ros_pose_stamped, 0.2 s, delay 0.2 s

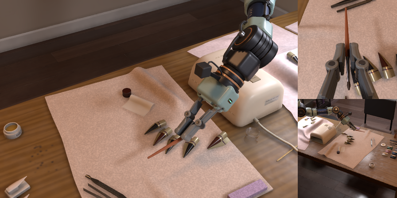R 455 331 99, 77 13 -62, 16 -99 0, 7. Base. Camera 777 790 650, -35 -69 -64, -89 45 0
pose: {position: {x: 0.4555, y: 0.3314, z: 0.0989}, orientation: {x: -0.898, y: -0.074, z: -0.432, w: 0.034}}
gripper: {position: 0.0072}
base: {forward: 0.0000, left: 0.0000, turn_left: 0.000}

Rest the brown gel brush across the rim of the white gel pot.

pose: {position: {x: 0.4562, y: 0.3307, z: 0.0989}, orientation: {x: -0.898, y: -0.075, z: -0.432, w: 0.034}}
gripper: {position: 0.0060}
base: {forward: 0.0978, left: -0.0368, turn_left: -0.169}
